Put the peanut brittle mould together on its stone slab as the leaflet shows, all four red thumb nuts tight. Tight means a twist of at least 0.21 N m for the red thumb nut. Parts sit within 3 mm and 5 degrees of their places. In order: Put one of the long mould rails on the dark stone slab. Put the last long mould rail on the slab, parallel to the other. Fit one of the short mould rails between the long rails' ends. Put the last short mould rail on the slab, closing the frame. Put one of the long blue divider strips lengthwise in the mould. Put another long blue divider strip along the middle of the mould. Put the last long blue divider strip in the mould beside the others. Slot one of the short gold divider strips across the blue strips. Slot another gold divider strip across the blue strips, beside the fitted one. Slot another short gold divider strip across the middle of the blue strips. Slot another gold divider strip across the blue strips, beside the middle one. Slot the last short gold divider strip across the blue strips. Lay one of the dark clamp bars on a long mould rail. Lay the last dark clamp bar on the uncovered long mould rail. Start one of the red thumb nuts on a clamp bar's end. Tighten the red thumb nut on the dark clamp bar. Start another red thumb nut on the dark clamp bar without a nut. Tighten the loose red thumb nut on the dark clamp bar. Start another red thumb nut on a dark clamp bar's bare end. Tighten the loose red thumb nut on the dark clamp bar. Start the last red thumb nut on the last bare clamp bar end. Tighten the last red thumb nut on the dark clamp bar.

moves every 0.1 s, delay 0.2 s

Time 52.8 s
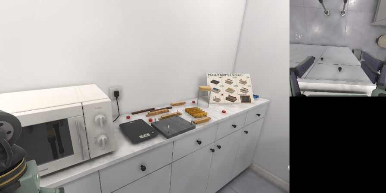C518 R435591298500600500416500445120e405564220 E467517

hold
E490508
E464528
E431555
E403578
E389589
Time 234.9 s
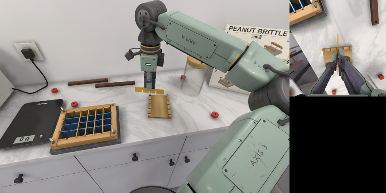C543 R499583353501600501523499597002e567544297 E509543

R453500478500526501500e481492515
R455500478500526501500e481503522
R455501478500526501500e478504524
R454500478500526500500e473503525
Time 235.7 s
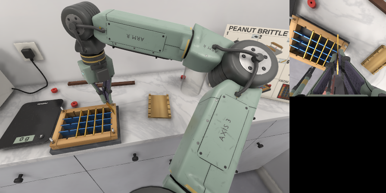C543 R460583334501600500585499553002e546539314 E509543

R453501478500523500500e458505522
R455505478500518500500e459502518
R459511480500512500500e462506516
R475516488e476514514
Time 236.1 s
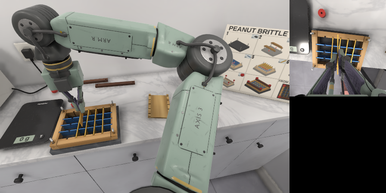C543 R440584325501600500597499523002e528540323 E509543

R490519496e492517510
R499513499e501512505
R500505499500500501500
R500500500
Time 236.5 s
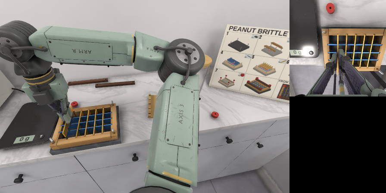C543 R433590321501600500598499519002e521545327 E509543

hold
hold
hold
R500503500
R500506500
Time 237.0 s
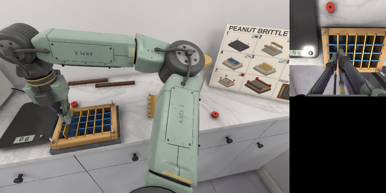C543 R433590322500600500598500519002e522545327 E509543

R500509500
R500510500
R500511500
R500510500
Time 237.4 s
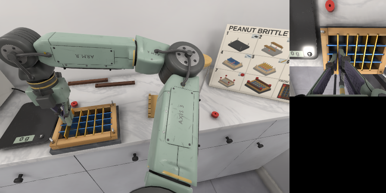C543 R433594322500600500598500519002e522547327 E509543

R500505500
R500502500
hold
hold
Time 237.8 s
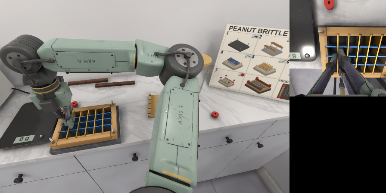C543 R433596322500600500598500519002e522548328 E509543

R500500500500500499514
R500500500500500499507
hold
R500500500
hold
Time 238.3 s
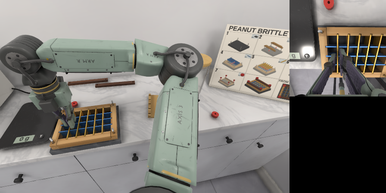C543 R433596322501600500598499519013e522547328 E509543

hold
R500492503
R499485508500499500500
R496486524500493500500
R494493541500486499516
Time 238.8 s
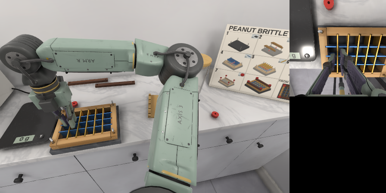C543 R433594323501600500598499519013e522546327 E509543

R494499549501477498500
R494500551502469498500
R494500549502466498500
R493500549503465498500
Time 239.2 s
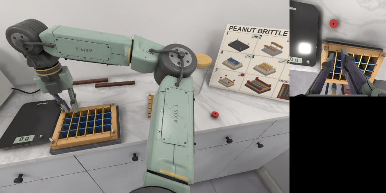C543 R431591339503600501590497543025e516550330 E509543

R493501549504465498500
R493500548504465498500
R493500549504464499500
R493500550504464499500
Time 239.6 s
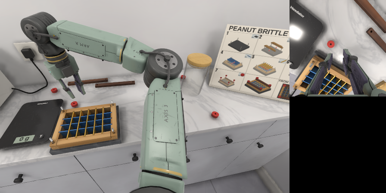C543 R428591360504600505557493582029e508553332 E509543

R493500551504465500500
R493501549505467500500
R493506550505471500500
R493512547503478500500
